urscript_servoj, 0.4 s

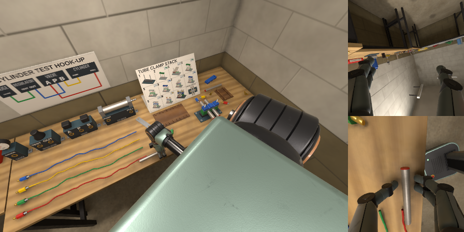R joints -5 1 91 1 -87 -160, 387 -240 17, 0 0 -100, -94 34 0, 32, tips 0 -25 146, 12 24 147, -12 24 146. L joints -42 21 104 -74 -51 5, 302 502 133, 63 72 -29, -65 70 30, 126, tips 0 75 145, 12 -74 147, -12 -74 147. Torso joints 932. Base. Head -47 54. Camera 100 -53 824, 40 -43 -81, -73 -68 0
servoj([-0.0831, 0.0088, 1.5953, 0.0109, -1.5118, -2.7937]) # right
rq_move(190) # right
set_thumb([0.000, -0.025, 0.146]) # right
set_index([0.012, 0.024, 0.147]) # right
set_middle([-0.012, 0.024, 0.146]) # right
servoj([-0.7344, 0.3594, 1.8178, -1.2836, -0.8907, 0.0925]) # left
rq_move(0) # left
set_thumb([0.000, 0.075, 0.145]) # left
set_index([0.012, -0.074, 0.147]) # left
set_middle([-0.012, -0.074, 0.147]) # left
set_torso([0.932])
set_base([0.000, 0.000, 0.0000])
set_head([-0.8243, 0.9432])

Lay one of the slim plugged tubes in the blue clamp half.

servoj([-0.0820, 0.0087, 1.5940, 0.0111, -1.5126, -2.7936]) # right
rq_move(203) # right
set_thumb([0.000, -0.020, 0.146]) # right
set_index([0.012, 0.019, 0.147]) # right
set_middle([-0.012, 0.020, 0.146]) # right
set_base([0.000, 0.000, 0.0001])
